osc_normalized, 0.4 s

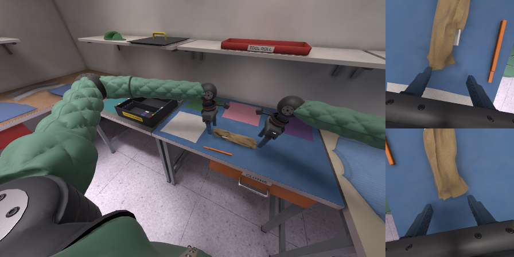R 693 -92 814, 0 21 -98, 100 0 0, 70. L 683 159 815, -1 -21 -98, -100 4 0, 70. Base. Camera 140 35 1285, 69 31 -66, 41 -91 0

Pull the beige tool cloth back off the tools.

[-0.010, 0.010, -0.024, -0.070, 0.002, 0.050, 0.04, -0.006, -0.030, -0.029, 0.078, -0.028, -0.035, 0.02, 0.000, 0.000, 0.000]
